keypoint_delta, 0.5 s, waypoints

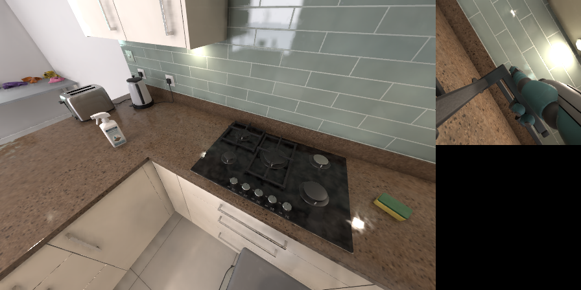R 845 494 -209, 37 86 -35, 84 -48 -27, 0, tips 50 85 63, 18 42 67, 4 40 65. Base. Head 30 43. Camera 619, 0 68 73, 100 0 0

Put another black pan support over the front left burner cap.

R422485622512502515513502522t504496504i500501498m500502498 B500500500
